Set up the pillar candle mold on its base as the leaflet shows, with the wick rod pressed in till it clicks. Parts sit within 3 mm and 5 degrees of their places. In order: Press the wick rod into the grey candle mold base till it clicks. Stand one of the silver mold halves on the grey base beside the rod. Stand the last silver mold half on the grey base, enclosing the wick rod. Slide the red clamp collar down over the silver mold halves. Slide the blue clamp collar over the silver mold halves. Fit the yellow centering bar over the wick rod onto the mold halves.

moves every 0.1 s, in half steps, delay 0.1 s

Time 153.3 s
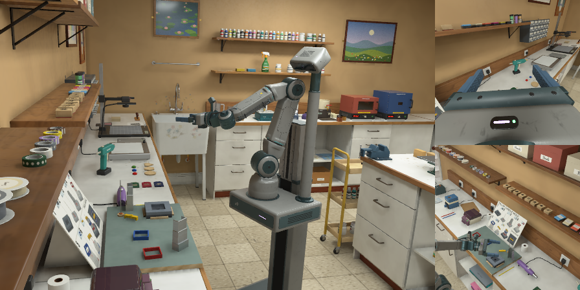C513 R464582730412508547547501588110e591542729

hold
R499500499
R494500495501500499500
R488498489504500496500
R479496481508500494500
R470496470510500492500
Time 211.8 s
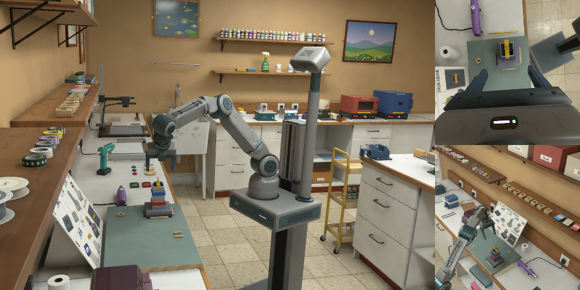C513 R448624650488589544597501524090e507562695

R499500501
hold
hold
hold
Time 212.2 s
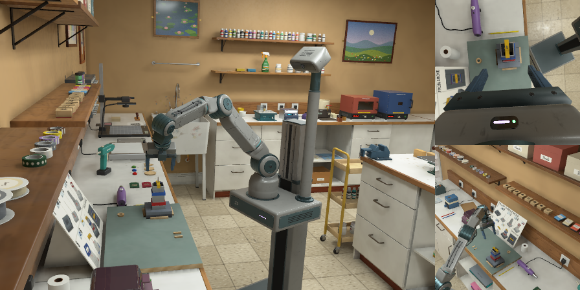C513 R448624650488589544597501524090e507562695

hold
hold
hold
hold
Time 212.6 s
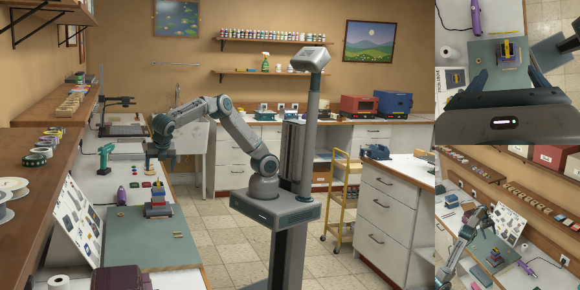C513 R448624650488589544597501524090e507562695

done
